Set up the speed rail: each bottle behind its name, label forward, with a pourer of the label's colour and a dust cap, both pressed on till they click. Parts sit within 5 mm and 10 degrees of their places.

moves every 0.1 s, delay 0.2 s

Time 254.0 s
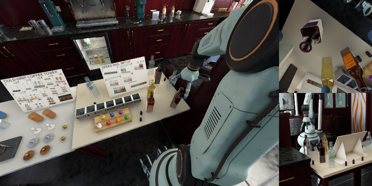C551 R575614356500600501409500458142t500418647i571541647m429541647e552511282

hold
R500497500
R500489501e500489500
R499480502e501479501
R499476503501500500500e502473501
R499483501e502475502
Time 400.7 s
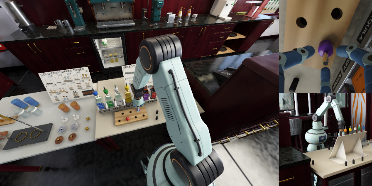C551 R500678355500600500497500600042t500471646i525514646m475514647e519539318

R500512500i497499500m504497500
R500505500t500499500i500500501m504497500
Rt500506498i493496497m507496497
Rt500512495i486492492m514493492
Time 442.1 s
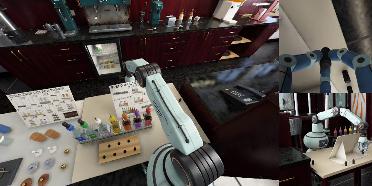C551 R480670409500600500563500578012t500486645i512506645m487507646e514575338

R478446477
R478447477
R477447475
R479449472
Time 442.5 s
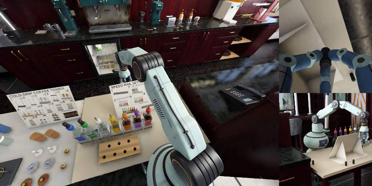C551 R471646400500600501563500578012t500486645i512506645m487507646e511557329

R480452468
R480457462
R481463455
R483470449i486494492m515491491
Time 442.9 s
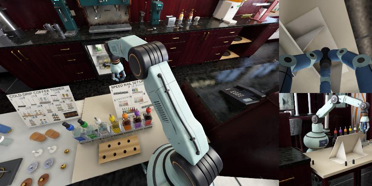C551 R462624387500600501563500578012t500486645i512506645m487507646e510544318

R484476445
R485480443
R487484442
R488487441
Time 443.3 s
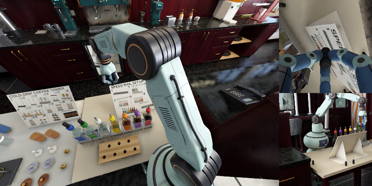C551 R455612364500600501563500578012t500486645i512507645m487507646e511530303

R488492440
R487496439
R487500439
R487503440
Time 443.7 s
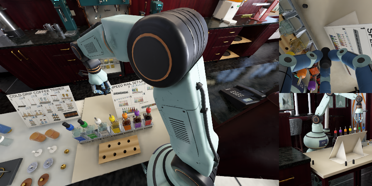C551 R450607341500600501563500578012t500486645i512507645m487507646e515520289

R488506444
R490507450i486495493
R493508465
R496508480
